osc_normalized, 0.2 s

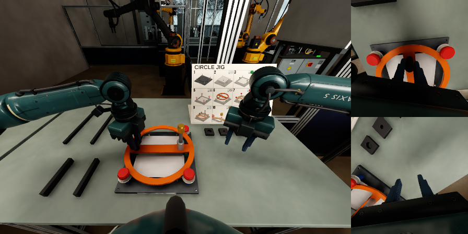R 368 -201 954, 0 0 -100, -51 -86 0, 43. L 385 142 936, 0 0 -100, 94 -33 0, 22. Base. Head 0 38. Camera 115 0 1263, 79 0 -61, 0 -100 0

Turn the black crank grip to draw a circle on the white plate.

[0.000, 0.000, 0.000, 0.000, 0.000, 0.000, 0.22, 0.113, -0.017, 0.000, 0.003, 0.001, -0.282, 0.63, 0.000, 0.000, 0.000, 0.000, 0.000]
